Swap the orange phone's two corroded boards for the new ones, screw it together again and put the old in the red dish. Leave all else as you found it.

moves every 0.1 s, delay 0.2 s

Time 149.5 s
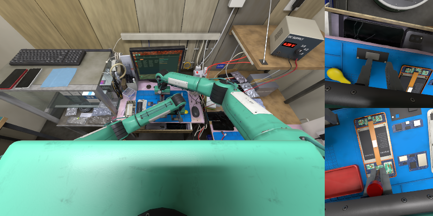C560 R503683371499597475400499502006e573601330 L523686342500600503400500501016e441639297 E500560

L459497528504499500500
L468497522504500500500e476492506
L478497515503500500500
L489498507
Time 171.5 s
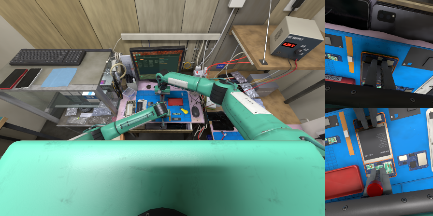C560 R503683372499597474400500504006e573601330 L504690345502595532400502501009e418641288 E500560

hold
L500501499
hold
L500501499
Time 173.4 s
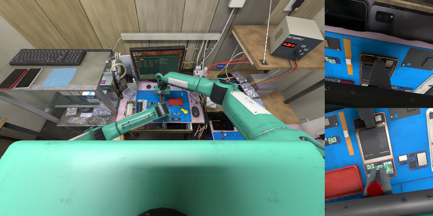C560 R503683371499597474400500504006e573601329 L503690345500595532400500501000e418641288 E500560

R511478500501494500500 L499496500500501500516
R531479502501483500500 L498492503500508500500
R553484504500471500500 L495487507500518500500
R563488503499464500500 L491489513499532500500e472477521
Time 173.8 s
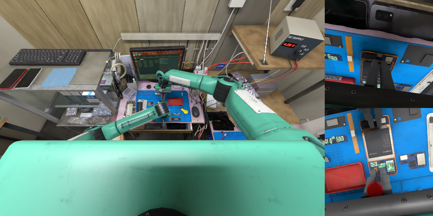C560 R509676372502597476400500492006e580597331 L503687345502595532400500505016e417640289 E500560

R563489501500459499500 L487494518498543501500e465469525
R554491493501455499500 L485496520499548500500e466466525
R543493485500450499500 L484496519499549500500
R533495476500447499500 L483496518499550500500
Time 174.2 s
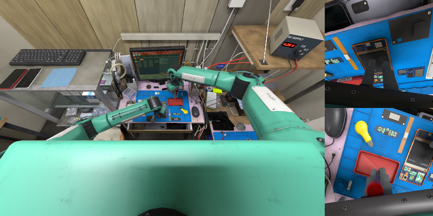C560 R534672372515597481421500438006e597590329 L498684352517595526419499558016e404629298 E500560

R525497473500445500500 L484496517498550501500
R520498472500444500500 L487497516499549501500
R515498473500444499500e524483493 L492497516499549501500
R505499475500444499500e516484496 L501498513499550501500
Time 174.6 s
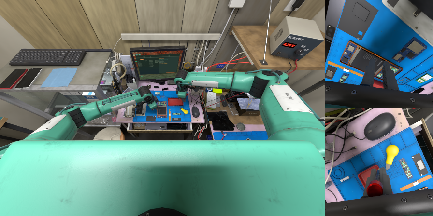C560 R546670362525597498490500400006e611583325 L492683360528596507478500597016e397616308 E500560

R493499478500445500500e509488498 L510499511500549501500
R483500480500444500500e501489502 L518501510500549500500
R476501480500443500500 L522502510500550500500
R471502482500444500500 L523501510501549501500
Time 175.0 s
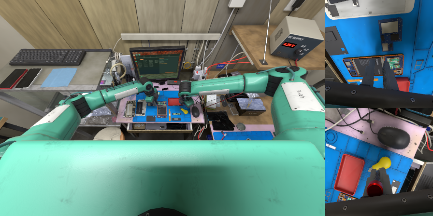C560 R544670352519597518567500426006e616577324 L495683366524596487548500588016e408609319 E500560

R467503484500445500500 L522501510501548501500
R457506489500446500500 L520501510501546500500
R448509493500447500500e464493519 L518501510501542500500
R445512498501453500500e457494520 L513501508501532500500
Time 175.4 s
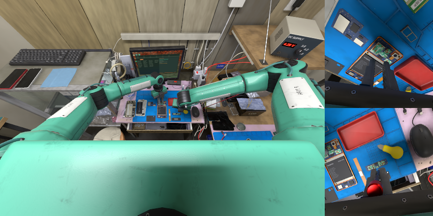C560 R529672346500597525600500499006e610574328 L504684371509596475594500535016e429606327 E500560

R449514501501460500500e458497517 L509500505501523500500
R467517500500475500500e470506509 L503500502501512500500
R485517499500489500500
R497511499500497500500 L500499499
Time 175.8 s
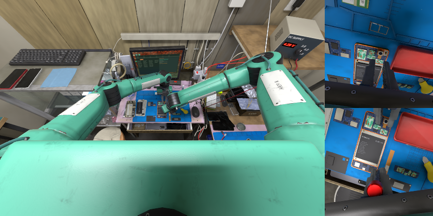C560 R510679346487597522585500553006e594573334 L509685373500597474600500500016e442603328 E500560

R500504499
hold
hold
hold
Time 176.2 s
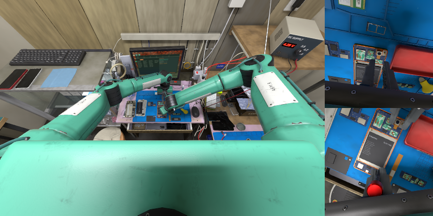C560 R509682346486597521583500556006e593575335 L509685373500597474600501500016e441603329 E500560

hold
L499499498
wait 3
R499501499 L499505498500501500500
R498503499501501500500 L498510497
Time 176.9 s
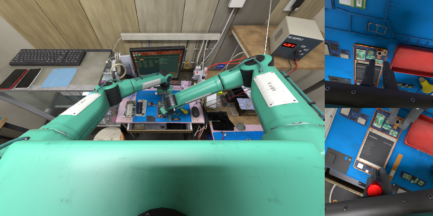C560 R509682346486597521583500556006e593575334 L508685373500597474600500500016e441603329 E500560

R499503498 L499512497
R499502498 L499509499
R500501498 L500506499
L500503499
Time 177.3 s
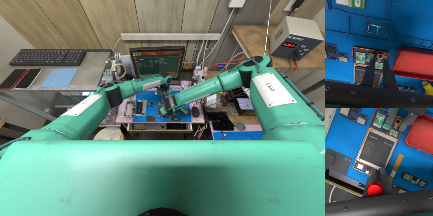C560 R509683346486597522584499555006e593577334 L508689373499597474600500500016e443605327 E500560

L499502499
hold
hold
L499500499500500500492
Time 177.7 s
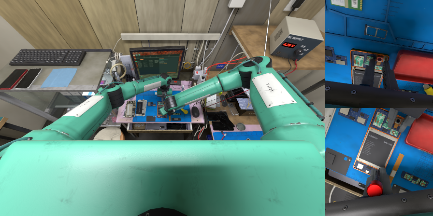C560 R509684346486597522584499555006e593577335 L508691373500597474600500499016e444606327 E500560

hold
hold
hold
L499501499500500500497
R500502499 L499501499500500500497
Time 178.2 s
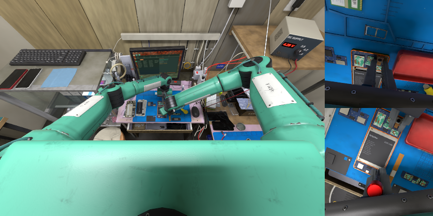C560 R509684346486597522584500555006e592577335 L508691373500597474600500499011e444606327 E500560

R501504499 L499500499500500500504
R501506499 L499499499
R501507499 L499498499
L499497499
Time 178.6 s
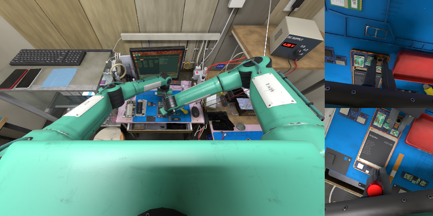C560 R509684346486596522584500555006e593577335 L508691373500597474600500499011e444606328 E500560

L499497499
L499497499
L499497500
L499497500
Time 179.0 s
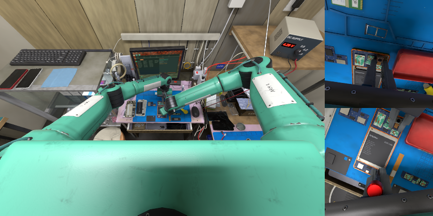C560 R509684346486596523584500555006e593577335 L508690373500597474600500499011e443606328 E500560

hold
hold
hold
R500503499 L496492500
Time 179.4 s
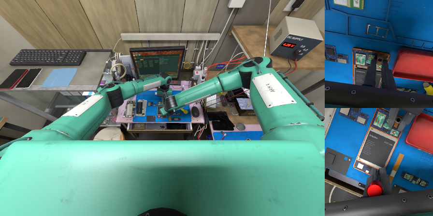C560 R509684346486596523584500555006e593577335 L508690373500597474600500499011e443605328 E500560

R500500500 L489486502
R499500500 L473488506499499500500
L460495508497499500500e476495502
R499500499500500500500 L458500507497499499500e478496502
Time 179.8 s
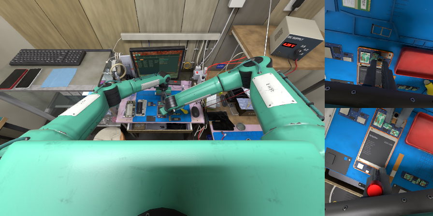C560 R509683346486597522584500555006e592577334 L502686374499597474600501500011e437604328 E500560

L462502507497499500500
L477508504
L491512500
L498510499
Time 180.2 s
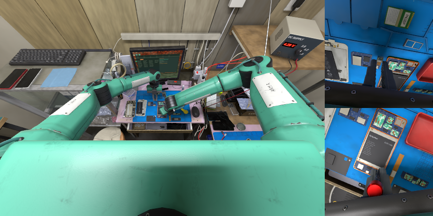C560 R509683346486597522584500555006e593577334 L488687378500595470600500501011e429603328 E500560

L500505499500500500510
L500502499500500500507
L500500499
hold
